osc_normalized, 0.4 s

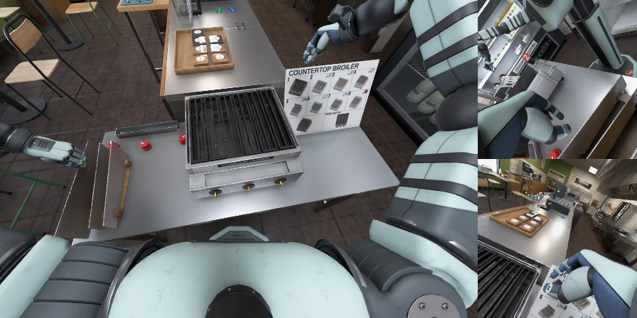R 639 -210 1111, 1 42 -91, 100 0 1, 5, tips 13 27 104, 13 51 105, 5 37 62, -8 34 55. L 350 506 940, 2 0 -100, -3 100 0, 4, tips 12 -27 104, 13 -51 105, 6 -37 63, -8 -34 56. Base. Head 0 60. Camera 120 1 1388, 49 0 -87, 0 -100 0

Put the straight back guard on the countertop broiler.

[0.000, 0.001, 0.000, 0.000, 0.000, 0.000, 0.88, 0.000, 0.000, 0.000, 0.000, 0.000, 0.000, 0.000, 0.000, 0.000, 0.000, 0.000, 0.000, -0.116, 0.271, 0.002, -0.008, 0.023, -0.016, 0.89, 0.000, 0.000, 0.000, 0.000, 0.000, 0.000, 0.000, 0.000, 0.000, 0.000, 0.000, 0.000, 0.000, 0.000, 0.000, 0.000, 0.000]
